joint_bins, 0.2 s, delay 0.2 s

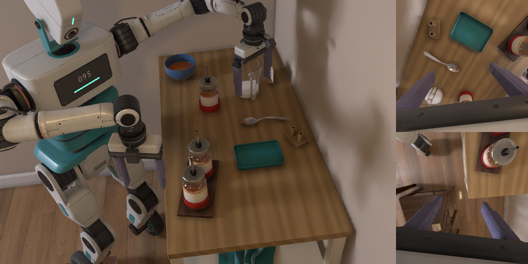R joints 116 21 -106 78 -65 90 108, 514 -106 256, 0 0 -100, 82 57 0, 92. L joints 120 61 -108 80 102 -101 12, 481 430 263, 0 0 -100, -11 -99 0, 128. Torso joints 358. Base. Camera 1215 -547 1163, -54 51 -67, 73 67 -8

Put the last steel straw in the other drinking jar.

done
